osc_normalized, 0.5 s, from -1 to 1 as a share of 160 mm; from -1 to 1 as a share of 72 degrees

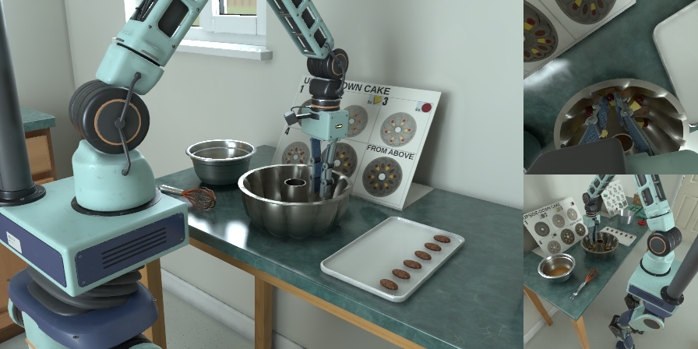R 494 -107 68, -1 0 -100, -27 -96 0, 17. Base. Camera -386 -697 473, 71 62 -34, 66 -75 0

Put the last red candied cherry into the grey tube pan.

[0.000, 0.001, -0.112, 0.001, 0.003, -0.001, 0.68, 0.000, 0.000, 0.000]
